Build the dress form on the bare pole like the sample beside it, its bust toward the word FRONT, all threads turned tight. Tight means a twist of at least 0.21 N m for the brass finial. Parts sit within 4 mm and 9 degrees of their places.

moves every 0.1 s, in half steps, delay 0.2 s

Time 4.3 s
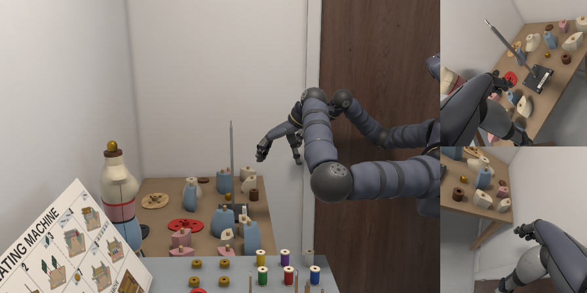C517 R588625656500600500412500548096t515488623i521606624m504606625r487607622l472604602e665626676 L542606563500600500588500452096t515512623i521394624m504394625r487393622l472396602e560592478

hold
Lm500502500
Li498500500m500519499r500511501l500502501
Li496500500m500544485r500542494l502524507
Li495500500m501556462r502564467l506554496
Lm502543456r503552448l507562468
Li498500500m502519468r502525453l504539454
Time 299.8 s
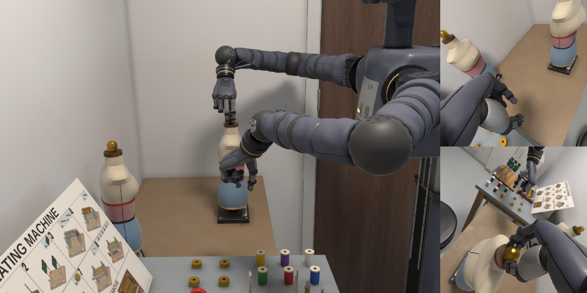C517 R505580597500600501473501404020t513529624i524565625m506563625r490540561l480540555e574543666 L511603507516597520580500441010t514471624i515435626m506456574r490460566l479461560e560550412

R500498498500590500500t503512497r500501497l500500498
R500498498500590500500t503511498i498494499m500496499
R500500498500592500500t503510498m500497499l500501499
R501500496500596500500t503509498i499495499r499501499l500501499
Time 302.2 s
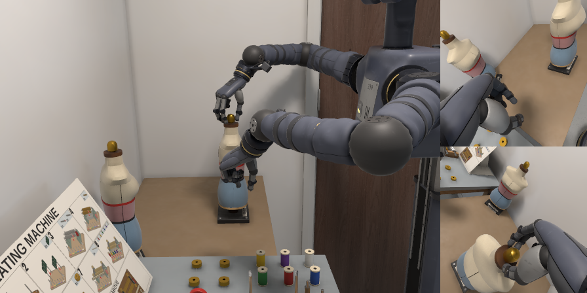C517 R506580597500600500422501437033t514523624i524571626m506571625r490539565l479539559e580537668 L511603507515597520580500441010t514471624i515434626m506456574r490460566l479461560e560550412

R500500500500406500500
R500502500500398500500t501503500i500496500m500497500
R500500498500392500500t501504500i500494500m500496500
R500500498500394500500m500495500
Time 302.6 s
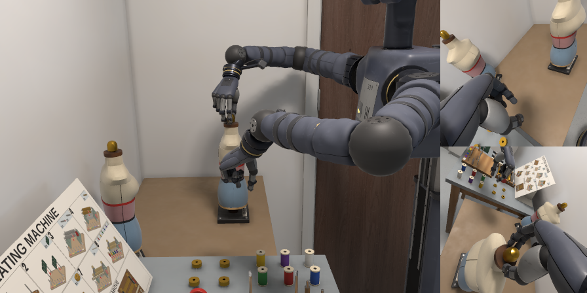C517 R505580597500600501480501402033t514523624i524571626m506571625r490540566l479539560e570540663 L511603507515597520580500441010t514471624i515435626m506456574r490460566l479461560e560550412

R500500498500416500500t500504500i500496500m500496500
R500500500500444500500m500497500e458494466
R502500502500486500500t500501500m500499500
R502500500502528500500t500507498i499495498m500498499r500500499l500500498
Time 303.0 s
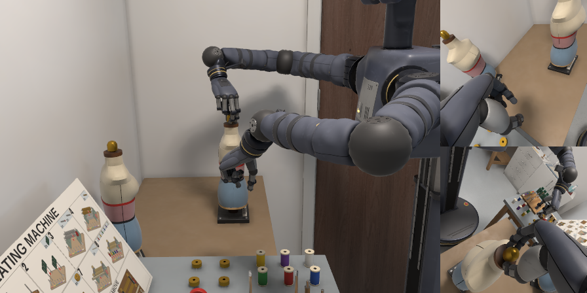C517 R505580597500600500547500412024t515526624i524565626m506565625r490540566l479539560e557541654 L511603507516597520580500441010t514471624i515435626m506456574r490460566l479461560e560550412

R502500502502566500500t501513496i498492497m500495497r500500497l501500497
R500500502500594500500t502516495i498491497m500494497
R502498500500606500500t503515496i498491498m500493498r500500497l501501497e576492548
R502498500500608502500r500500497
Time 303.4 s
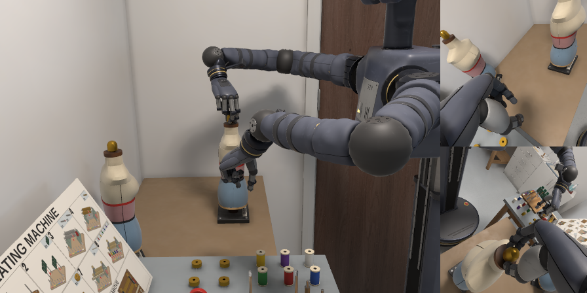C517 R505580597500600501519501402021t514528624i524564625m506564624r490540564l479539558e566541661 L511603507516597520580500441010t514471624i515435626m506456574r490460566l479461560e560550412

R502498500500600502500i499490497l501500498
R502498498500594502500r500500497l500500498
R500500498500590502500
R500498498500588502500t504514497i499492498m499495498r500501497l500500498e515486506
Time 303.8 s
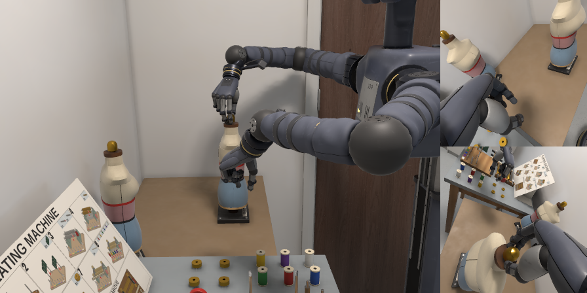C517 R505580597501600501445501416020t514529624i524564625m507563625r490540561l479540555e579539667 L511603507516597520580500441010t514471624i515435626m506456574r490460566l479461560e560550412

R500498498500588500500t504513497i498493498m499496498l500501498
R501498496500590500500t504512497r500501498
R501498496500592500500t504510497i499494498m500497499r499501498
R498500498502598500500l500501499
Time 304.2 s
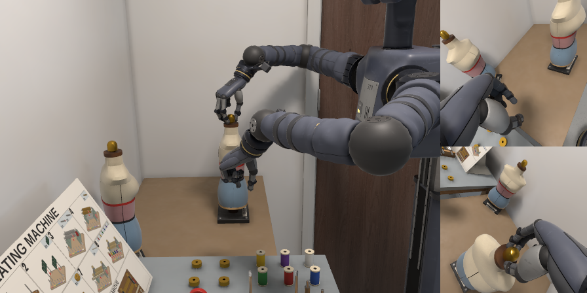C517 R506580597501600500405501468020t514528624i524563625m506563624r490541558l479540552e579537667 L511603508515597520580500441010t514471624i515435626m506456574r490460566l479461560e560550412

R498498498502604500500r499501499
R499498496502606500500t503512497r500502499l500501499
R499498496502608500500t503513496i498493498m500496498r500501499e412472430
R499498496502590500500t502506499i499497499m500498499e434458435
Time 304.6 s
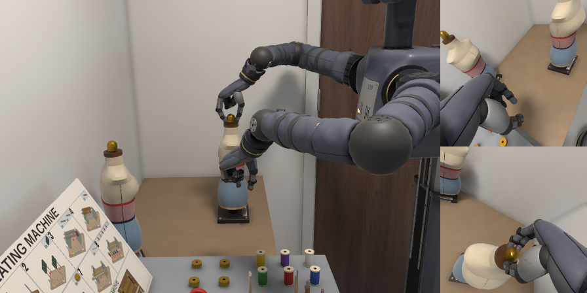C517 R506580597501600499409501542021t515528624i524563625m506563625r490542556l478541551e563533658 L511603508515597520580500441010t514471624i515435626m506456574r490460566l479461560e560550412

R496498498504564501500t501500500i500501500m500501500r500499501l500499501e458452448
R498496498502536500500t501498500i501502500m500502500r500499501
R498498498502514500500t501497500i501503500m500503500
Rt500496500i500504500m500503500
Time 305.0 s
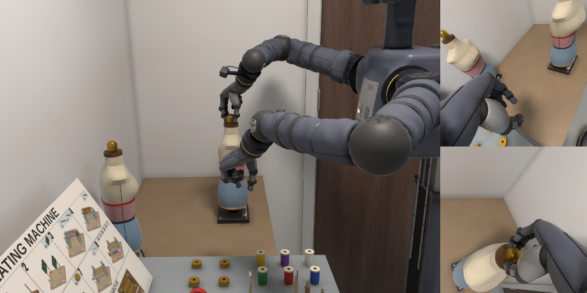C517 R506580597500600499447501585023t514527624i524564625m506564625r490542556l478541551e554526648 L511603507515597520580500441010t514471624i515435626m506456574r490460566l479461560e560550412

Rt500497500
Rt500499500i500504500m500503500r500499502l501500502e502492500
R500498500500486500500i500503500m500503500r500499504l501498503e513478506
R500500500500468500500l501499505e526476517
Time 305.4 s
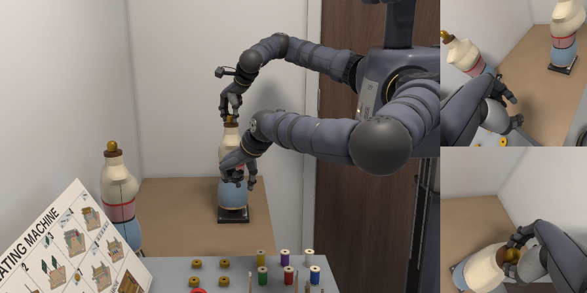C517 R505580597500600500450500586030t514523624i524568625m506568625r490542557l478541552e553525647 L511603507515597520580500441010t514471624i515435626m506456574r490460566l479461560e560550412

R502500502500440500500t501500500
R502500502498414500500r500501504l500500503
R502500502498400500500
R502500502500394500500r500501503l500500502
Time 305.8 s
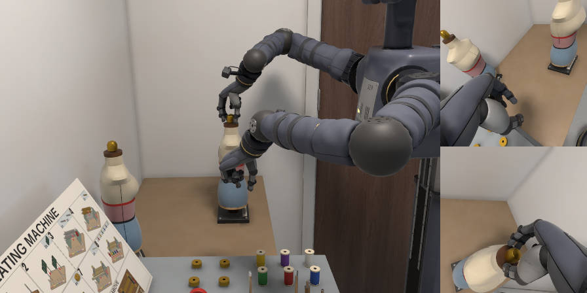C517 R505580597501600500424500565032t515523624i524571625m506570625r490541561l479540557e562524655 L511603507516597521580500441010t514471624i515435626m506456574r490460566l479461560e560550412

R500500500500398502500r500500502
R500498500498404502500
R500498500498410500500r500499501l501500501
R498500500500414502500r500499501e528514514
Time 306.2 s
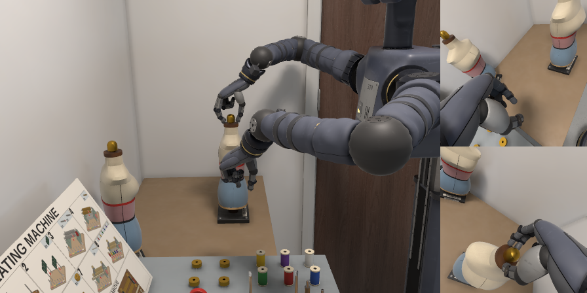C517 R506580597501600501400501494032t515523624i524571625m506570625r490541565l478540559e578532666 L511603507515597520580500441010t514471624i515435626m506456574r490460566l479461560e560550412

R498500502498414502500
R500498502498416500500
R500498500500416500500
R498500500500412500500e458526484
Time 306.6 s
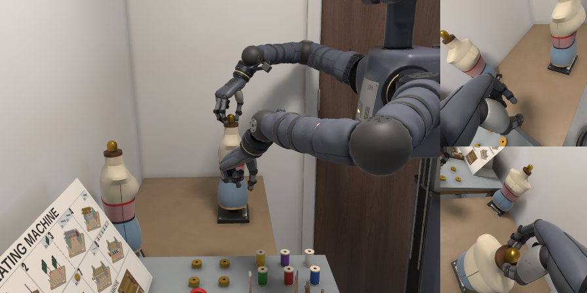C517 R506580597500600500425500434032t515523624i524571625m506570625r490540566l479539560e581535668 L511603507515597520580500441010t514471624i515435626m506456574r490460566l479461560e560550412

R498502500500402500500
R500504500500396500500t500503500i499496500m500496500
R500500498500394500500e429498457
R500498498500406500500i500496500m500496500
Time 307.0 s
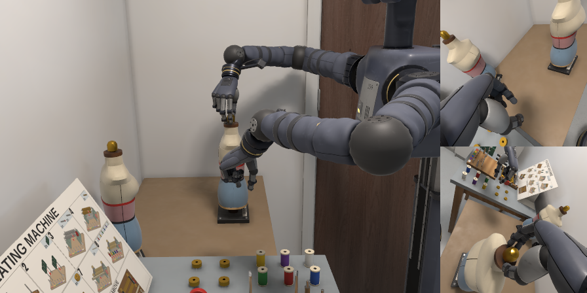C517 R505580597500600501485501401032t515524624i524571625m506570625r490540566l479539560e569540663 L511603507515597520580500441010t514471624i515435626m506456574r490460566l479461560e560550412

R500496498500430500500t500503500i500496500m500496500
R502500500500466500500
R502500502500508500500t500499500i500499500m501500500
R502500502502546500500t500506499i499498499m500499499r500500499l500500499
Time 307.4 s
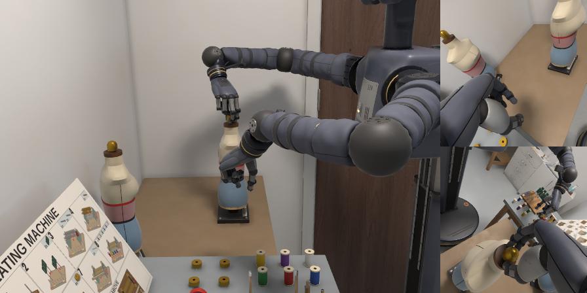C517 R505580597500600500544500410024t515526624i524566625m506565625r490540566l479539560e559539655 L511603507516597520580500441010t514471624i515435626m506456574r490460566l479461560e560550412

R500500502502580500500t501511497i499495498m500496498r500500497l500500497
R500500502500598502500t501513497i499494498m500494498e574494548
R502500500500604502500t502513496i499493498r500500497
R502498498500602502500r500500497l501501498
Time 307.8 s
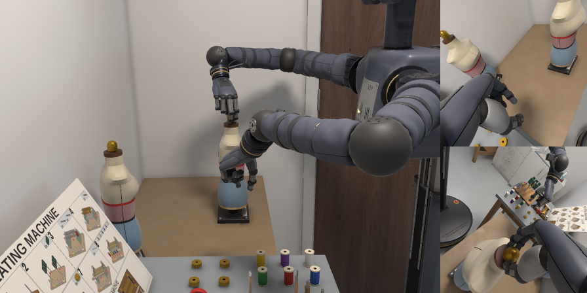C517 R505580597501600501504501400021t514529623i523565625m506564624r490540564l479539558e569539663 L511603507516597520580500441010t514471624i515435626m506456574r490460566l479461560e560550412

R500498498498596502500t503513497i499491498m499494498l501501498
R500498498498590502500r500500497l501501498
R500498498500588500500r500500497l500500498e516484504
R500498498500586500500t504515496l500500498
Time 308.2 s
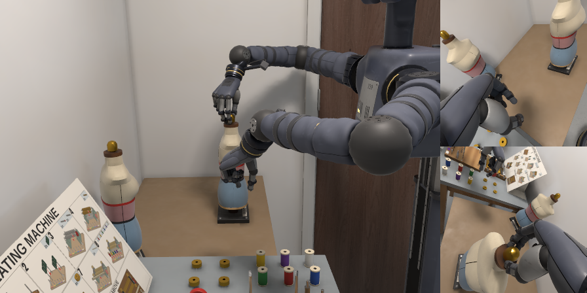C517 R505580597500600500435500424019t514529623i524564625m506562624r490540561l479540555e580538668 L511603508516597520580500441010t514471624i515435626m506456574r490460566l479461560e560550412

R501498496500586500500r500501497l500500498
R501498496500592500500
R498498498502596500500l500501498e442472468
R499498496502602500500
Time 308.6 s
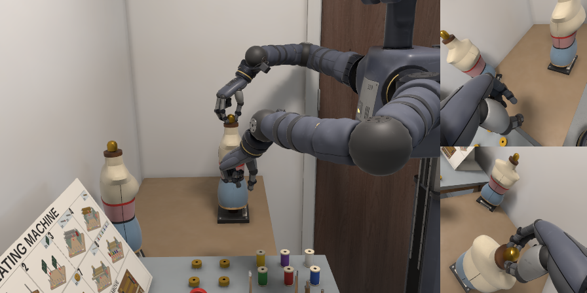C517 R506580597501600500402501479019t514529624i524564625m506562624r490541558l479541553e577535666 L511603508516597520580500441010t514471624i515435626m506456574r490460566l479461560e560550412

R499498496502606500500r499501499
R496498498500606500500e414470432
R496498498500596498500t503509498i499495499m500497499r500501500e426468432
R496498498502572498500t501502500i500499500m500499500r501500500e449466445
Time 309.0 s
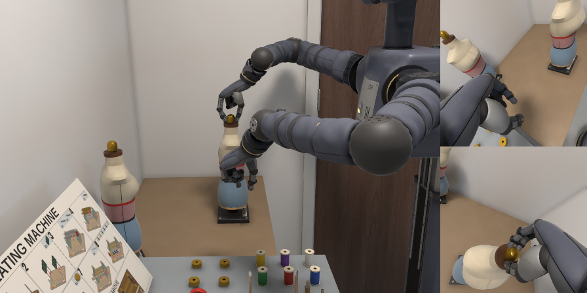C517 R506580597500600499415500553019t513529624i524564625m505562624r490541556l478541551e561529655 L511603508515597520580500441010t514471624i515435626m506456574r490460566l479461560e560550412

R496498498502540498500t501499500i500502500m500501500e476458465
R498498500502498498500t501498500i500503500m500503500r500499500e503466490
R500498500500458498500t501497500i500505500m500504500e527492522
R500500500500424500500
